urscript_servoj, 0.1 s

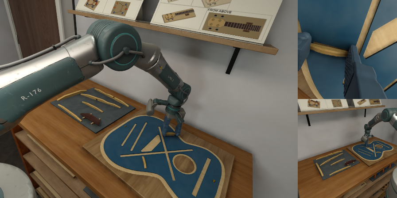R joints 19 58 67 2 57 -57, 683 -213 42, -4 4 -100, -61 79 6, 54. Torso joints 273. Base. Camera 88 -383 548, 79 39 -47, 51 -85 14
servoj([0.3262, 1.0185, 1.1705, 0.0368, 0.9979, -1.0024])
rq_move(101)
set_torso([0.273])
set_base([0.000, 0.000, 0.0000])

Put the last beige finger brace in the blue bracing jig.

servoj([0.3242, 1.0277, 1.1646, 0.0370, 0.9944, -1.0006])
rq_move(110)
set_base([0.000, 0.000, -0.0002])
